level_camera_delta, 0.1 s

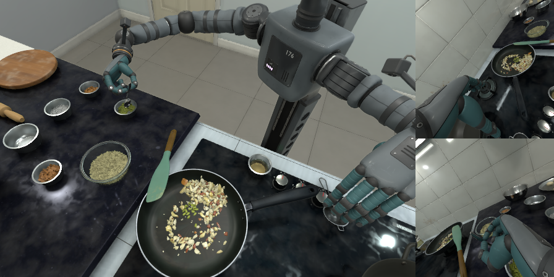R -224 497 533, 60 38 -71, -73 -11 -68, 0, tips 18 36 106, 19 53 108, 6 44 67, -10 42 60, -21 41 54. L 272 382 180, 0 100 0, 82 0 57, 96, tips 15 12 123, 21 -106 124, 4 -106 125, -13 -107 122, -28 -104 102. Camera 628, 2 80 59, 100 -3 0

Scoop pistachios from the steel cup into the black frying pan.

R501504500500499500501t499503499i501495496m500500500r500500500l500500500 L500500500500500500500
